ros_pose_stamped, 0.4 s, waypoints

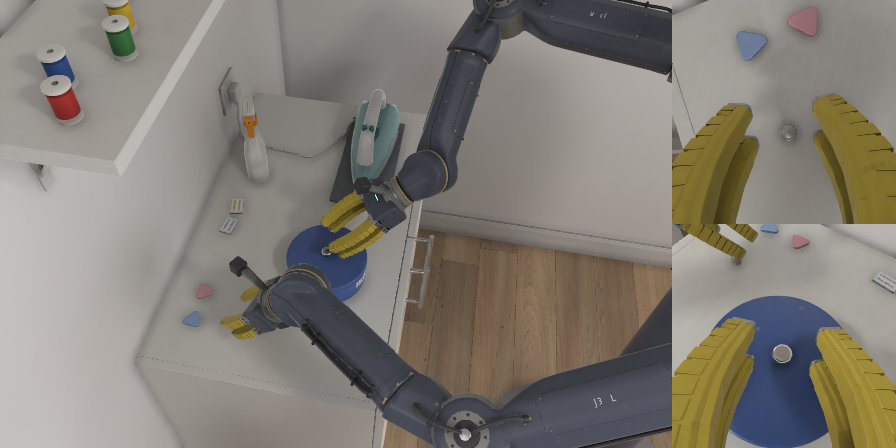R 708 -20 119, 72 40 -57, 48 -88 0, 46. L 850 158 60, 61 -17 -78, -28 -96 0, 46. Camera 516 709 1105, 15 -61 -78, -97 -23 -1
right_pose: {position: {x: 0.7085, y: -0.0203, z: 0.1194}, orientation: {x: -0.858, y: -0.220, z: -0.449, w: 0.116}}
right_gripper: {position: 0.0457}
left_pose: {position: {x: 0.8500, y: 0.1583, z: 0.0601}, orientation: {x: 0.933, y: -0.132, z: 0.331, w: 0.045}}
left_gripper: {position: 0.0455}

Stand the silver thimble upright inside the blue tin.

right_pose: {position: {x: 0.7309, y: -0.0091, z: 0.0860}, orientation: {x: -0.858, y: -0.220, z: -0.449, w: 0.116}}
right_gripper: {position: 0.0329}
left_pose: {position: {x: 0.8614, y: 0.1542, z: 0.0220}, orientation: {x: 0.933, y: -0.132, z: 0.331, w: 0.044}}
left_gripper: {position: 0.0327}
